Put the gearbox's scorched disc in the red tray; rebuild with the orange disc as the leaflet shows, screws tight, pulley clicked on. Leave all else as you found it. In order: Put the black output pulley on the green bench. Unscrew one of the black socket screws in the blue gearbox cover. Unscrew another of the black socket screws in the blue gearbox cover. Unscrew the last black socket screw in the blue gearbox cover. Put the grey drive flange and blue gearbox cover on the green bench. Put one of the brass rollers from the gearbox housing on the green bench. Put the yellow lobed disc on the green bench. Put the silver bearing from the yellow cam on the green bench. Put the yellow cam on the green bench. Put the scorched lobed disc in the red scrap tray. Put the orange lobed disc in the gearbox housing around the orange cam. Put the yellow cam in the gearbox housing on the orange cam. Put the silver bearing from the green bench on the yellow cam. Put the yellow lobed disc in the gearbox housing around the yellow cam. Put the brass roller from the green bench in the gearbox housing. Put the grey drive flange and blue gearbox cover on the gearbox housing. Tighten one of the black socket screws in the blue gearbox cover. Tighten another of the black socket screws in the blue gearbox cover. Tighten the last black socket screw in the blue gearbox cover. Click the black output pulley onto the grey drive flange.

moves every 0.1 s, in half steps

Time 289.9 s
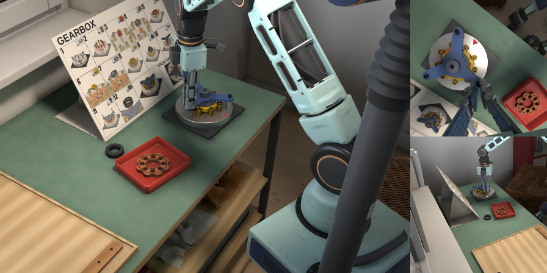C539 R500704537500600500521500402008e527588466

R498500500500616502500
R498500500500614500500
R498500500500580500500
R498500500500534500500
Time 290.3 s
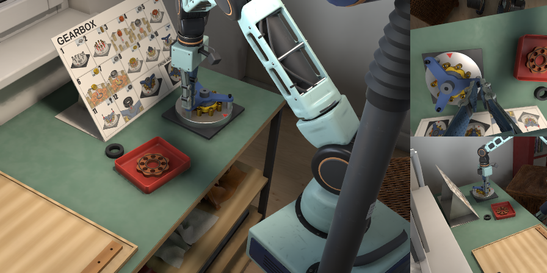C539 R499704537500600500454500411009e521590463

hold
hold
R500500498500506500500
R500500498500538500500
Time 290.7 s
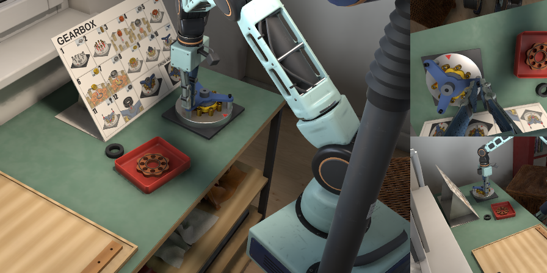C539 R499704537500600501448500414009e521590462

R500500498498566500500
R500500498498550500500
hold
R498500498500502500500
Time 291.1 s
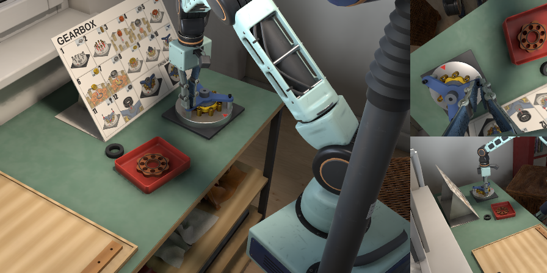C539 R500704537500600500426500433008e518592461

hold
R498500498500498500514
R498500498500498500506
hold
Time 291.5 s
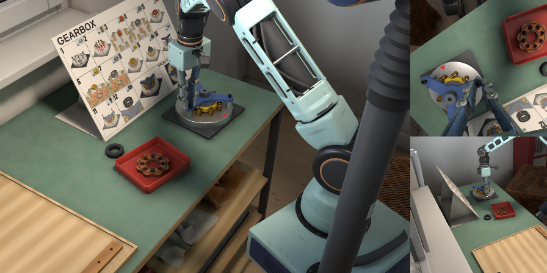C539 R499704537500600500426500433014e518592461

hold
R502502500500492500500
R502502500500454500500
R502500500500412500500
